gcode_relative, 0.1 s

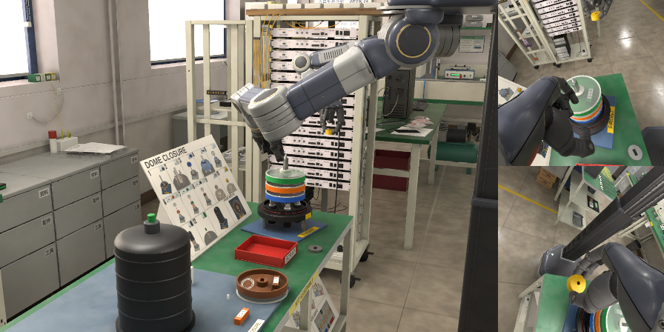R 410 -364 287, 0 0 -100, -95 32 0, 24, tips 14 24 125, 23 64 125, 6 64 126, -10 43 56, -22 42 51. L 452 -49 245, -36 -12 -92, -35 94 1, 27, tips 16 -18 107, 16 -76 108, 6 -43 74, -10 -40 66, -21 -39 60. Base. Camera -111 1341 611, 42 -87 -25, -90 -44 0

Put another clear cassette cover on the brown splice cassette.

T1 G91 G1 X0.0 Y0.0 Z0.0 A0.0 B0.0 C0.0 S8.8
T2 G91 G1 X5.8 Y-21.5 Z3.3 A0.1 B-0.2 C-1.5 S26.6
